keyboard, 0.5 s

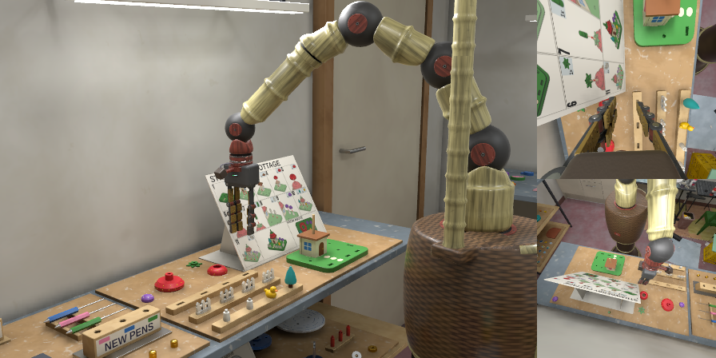R -76 493 1639, 1 100 1, 78 0 -63, 40. Base. Camera 645, 0 21 98, 100 1 0

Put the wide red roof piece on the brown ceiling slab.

> a108 f18 s54
